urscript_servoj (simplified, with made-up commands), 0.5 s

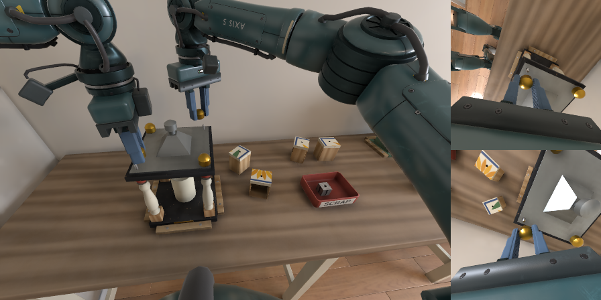R joints 110 1 -96 52 -70 98 -163, 540 5 240, -1 0 -100, -57 82 0, 25. L joints 129 35 -108 107 -59 87 167, 397 122 240, 0 0 -100, 98 18 0, 25. Torso joints 318. Base. Head -7 39. Camera 115 -10 457, 77 -9 -63, -12 -99 0
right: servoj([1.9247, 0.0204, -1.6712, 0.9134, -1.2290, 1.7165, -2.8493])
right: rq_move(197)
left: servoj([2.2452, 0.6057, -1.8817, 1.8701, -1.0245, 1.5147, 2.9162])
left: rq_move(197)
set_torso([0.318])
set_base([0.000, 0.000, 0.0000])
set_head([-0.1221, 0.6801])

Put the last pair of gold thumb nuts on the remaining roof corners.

right: servoj([1.9209, 0.0649, -1.6720, 0.9986, -1.2301, 1.6977, -2.8124])
right: rq_move(211)
left: servoj([2.2402, 0.6323, -1.8912, 1.8941, -1.0395, 1.5080, 2.9114])
left: rq_move(209)
set_head([-0.1202, 0.6796])
